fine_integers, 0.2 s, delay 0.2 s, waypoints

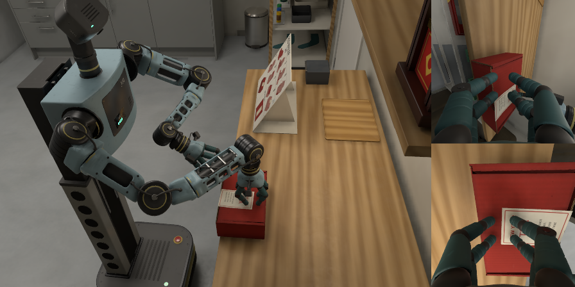R 548 -115 92, 3 0 -100, -100 -2 -3, 23, tips 18 -20 131, 19 18 131, -19 20 131, -19 -20 131. L 418 -5 121, 79 -2 -62, 62 -2 79, 17, tips 19 16 131, 19 -17 131, -19 -17 131, -19 16 131. Base. Camera 622 -900 1033, -17 73 -66, 98 15 -8
54797,-11508,9164,-22305,21795,-336,2263,1811,-2036,13129,1857,1847,13080,-1857,1988,13078,-1857,-2012,13129,41843,-500,12109,16985,16531,8081,1673,1868,1642,13123,1857,-1651,13074,-1857,-1659,13073,-1857,1587,13092,0,0,0

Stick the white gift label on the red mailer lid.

54680,-11642,8509,-22319,21802,-264,3589,1822,-2380,13252,1857,2791,13283,-1857,2507,13201,-1857,-2320,13257,41413,-9906,9053,17230,17356,7700,1678,1869,1647,13121,1857,-1644,13079,-1857,-1669,12995,-1857,1596,13087,-2,-74,-4
